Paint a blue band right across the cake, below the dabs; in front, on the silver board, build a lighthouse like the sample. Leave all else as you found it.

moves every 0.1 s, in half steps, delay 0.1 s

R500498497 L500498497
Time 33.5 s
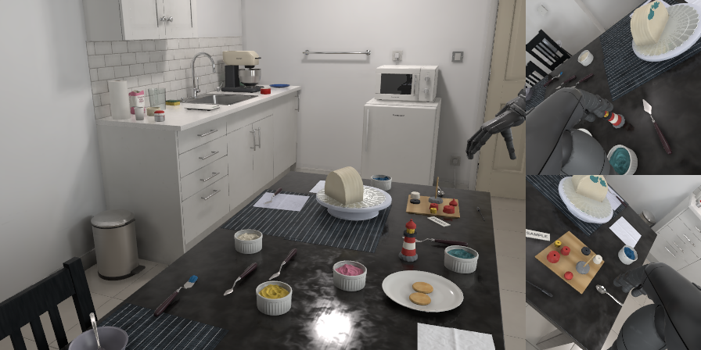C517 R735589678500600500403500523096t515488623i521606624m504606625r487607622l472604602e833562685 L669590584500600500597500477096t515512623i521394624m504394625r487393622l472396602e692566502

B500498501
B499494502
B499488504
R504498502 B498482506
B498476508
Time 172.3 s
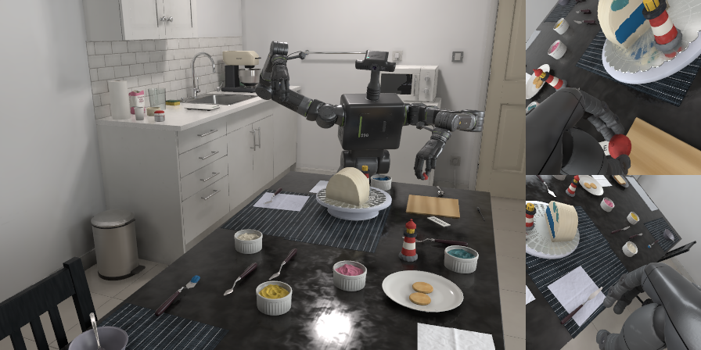C517 R522568749500600500503500400027t515526625i524568625m506568625r490540566l479539559e504566833 L648632673500600500577500563023t515474624i523437625m506436625r490459558l478459552e722595745

L386450508e412466477
L386448510r500498499e406466482
L384452514498500501500e403468488
L384452517e401468495
L391460519
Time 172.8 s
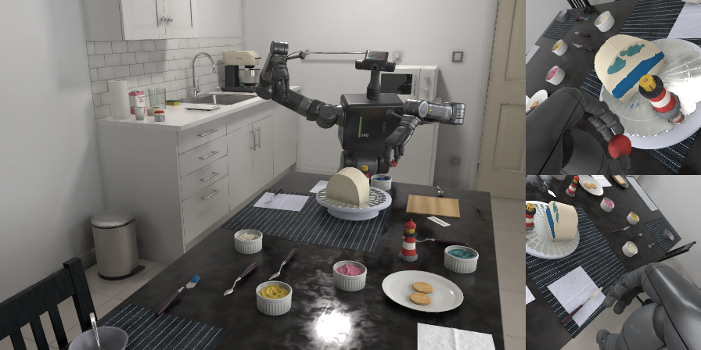C517 R522568749500600500503500400027t515526625i524568625m506568625r490540566l479539559e504566833 L615619676500600500577500563023t515474624i523437625m506436625r490457556l478458551e694584739

L398464518
L419474516
L445490512
L472506508
L491516505
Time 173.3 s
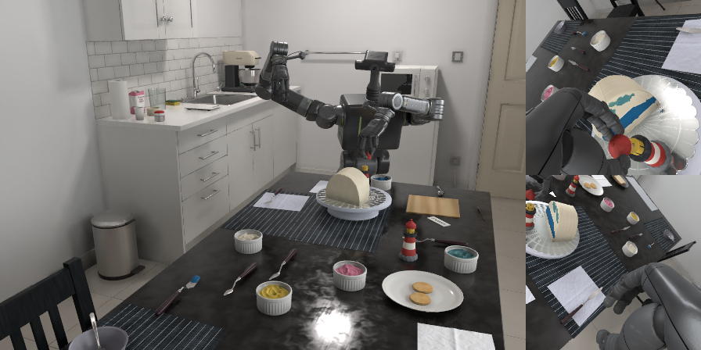C517 R521568749500600500503500400027t515526625i524568625m506568625r490540566l479539559e504566833 L597614679500600500577500563023t515474624i523437625m506436625r490457556l478458551e678582739

L498516504
L501508502
hold
hold
hold
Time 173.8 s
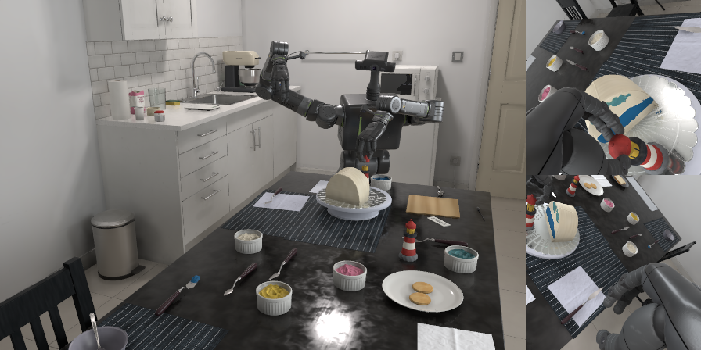C517 R522568749500600500503500400027t515526625i524568625m506568625r490540566l479539559e504566833 L596617679500600500577500563023t515474624i523437625m506436625r490457556l478458551e677583739

L501502502
L502506499
L500510500
L501510502
L503512503
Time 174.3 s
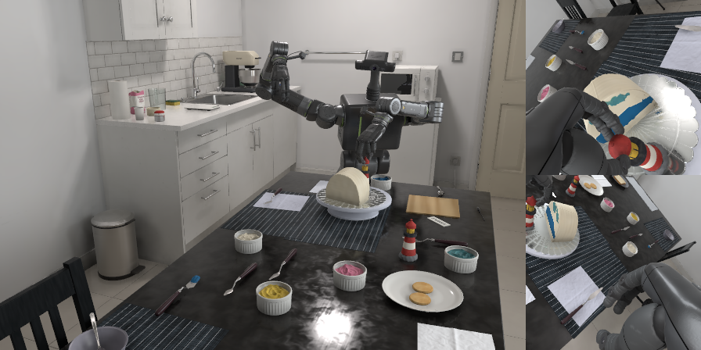C517 R522568749500600500503500400027t515526625i524568625m506568625r490540566l479539559e504566833 L596619678500600500577500563023t515474624i523437625m506436625r490457556l478458551e677585739

L504510502t500494499i500502499m500503499
L503508503t500498500i500501500m500501500
L503504503t500501500i500499500m500499500
Lt500501500i500499500
L501498502t500502500i500498500m500498500
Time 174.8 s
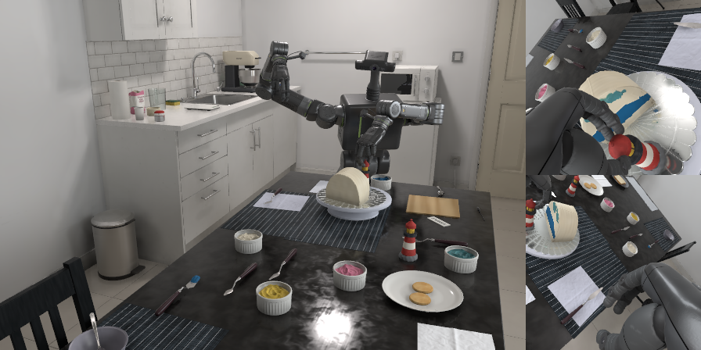C517 R522568749500600500503500400027t515526625i524568625m506568625r490540566l479539559e504566833 L596622678500600500577500563026t515476624i524436626m506435626r490457556l478458551e678586739

Lt500502500i500497500m500497500
Lt500505500i500493500m500493500r500501501l500501501
Lt500506500i500491500m500492500r500502504l500502504
L503494503t500503500r500501503l500501503
L503476503r500502504l501502503e494482505
